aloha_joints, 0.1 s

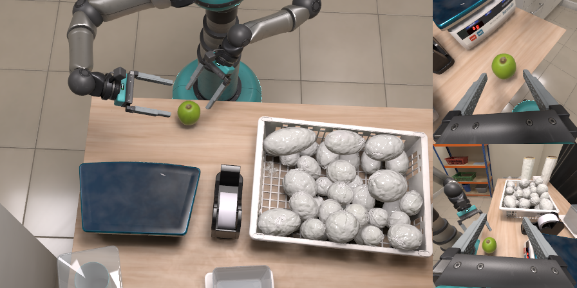R joints -56 36 78 110 133 -89 115, 187 -386 302, 63 68 -38, 70 -70 -9, 80. L joints 37 5 -88 115 -150 64 12, 163 -246 103, 1 -69 -72, -100 0 0, 80. Torso joints 263. Camera 791 -820 1709, -27 29 -92, 68 73 2
[0.639, 0.081, -1.544, 2.000, -2.623, 1.111, 0.209, 1.00, -0.975, 0.637, 1.359, 1.925, 2.325, -1.548, 2.013, 1.00, 0.263]

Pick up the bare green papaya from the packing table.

[0.730, 0.073, -1.621, 1.979, -2.607, 1.048, 0.298, 1.00, -0.975, 0.637, 1.360, 1.925, 2.326, -1.548, 2.014, 1.00, 0.263]
